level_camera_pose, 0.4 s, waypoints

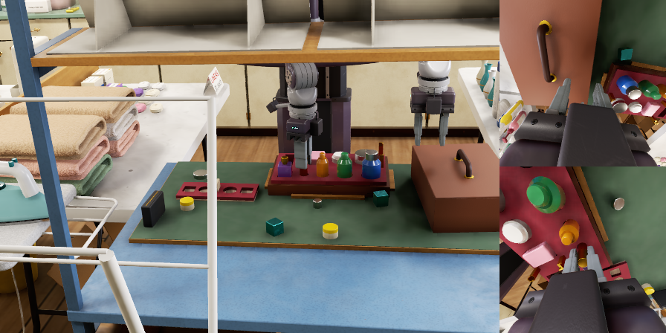R 97 661 1511, -1 100 1, -43 0 -90, 19. L 392 592 1444, 0 100 0, -99 0 17, 45. Base. Camera 750, -2 40 91, 100 6 0
R524665628499600501457500410019 L598648611500600500401500517045 B500500500

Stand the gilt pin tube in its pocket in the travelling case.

R524669628499600501457500410010
